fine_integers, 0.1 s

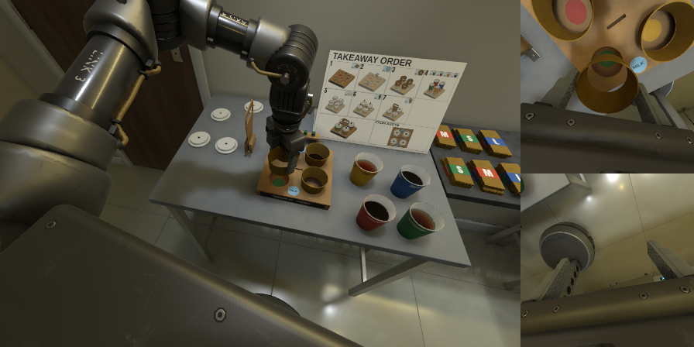R 338 -505 1061, 0 0 -100, 0 -100 0, 110. L 510 127 923, 0 0 -100, -61 -79 0, 80. Base. Head 23 53. Camera 119 29 1379, 56 24 -80, 39 -92 0
33847,-50547,106052,-31415,2,-1,11000,50993,12726,92331,-29734,10090,38,8006,0,0,0,3988,9192

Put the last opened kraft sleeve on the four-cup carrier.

33851,-50551,106038,-31413,1,-1,11000,50966,12802,90519,-29735,10076,21,7741,1,-1,0,3982,9192
